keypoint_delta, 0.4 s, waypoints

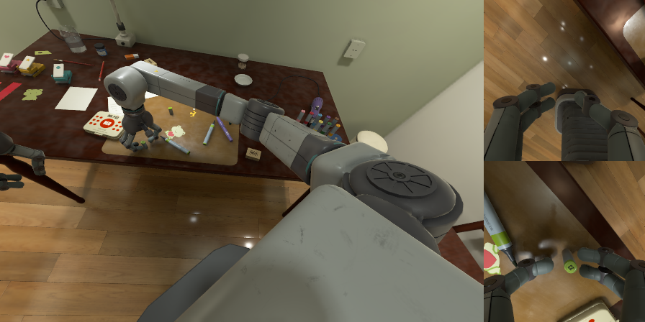R -281 567 403, -7 99 -8, -68 -11 -73, 29, tips 0 -21 129, 12 24 131, -12 26 130. L -452 438 194, 0 100 0, 77 0 64, 25, tips 0 22 145, 12 -20 146, -12 -20 146. Camera 581, 12 84 53, 99 -14 0

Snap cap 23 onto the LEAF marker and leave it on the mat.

R502487502497500496504501502t500500500i500497500m500495500 L500500500503500503496500497t500500500i500500500m500500500
